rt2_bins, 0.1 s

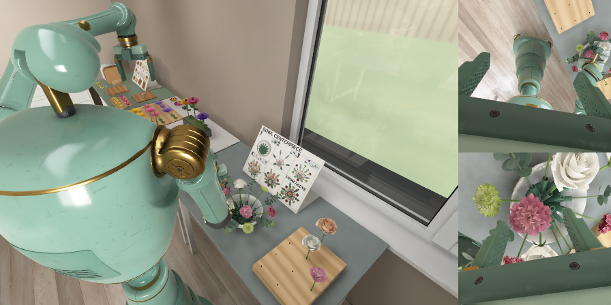R 372 -268 1011, 7 -36 -93, 24 -90 37, 71. L 486 69 1493, 0 0 -100, 0 -100 0, 110. Base. Camera -399 -400 1816, 79 10 -61, 11 -99 -3

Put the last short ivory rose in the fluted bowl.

0 119 120 136 131 126 122 91 128 128 128 128 128 128 0 128 128 128
